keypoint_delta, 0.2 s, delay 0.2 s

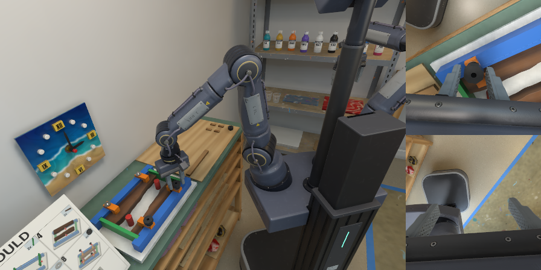R 629 455 1048, 0 100 0, 98 0 20, 110. L -146 636 630, 1 100 0, -86 1 -51, 39. Base. Camera 1591, -4 56 83, 100 7 0

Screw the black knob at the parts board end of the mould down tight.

R500500500 L500500500533499519467500479 B500500500
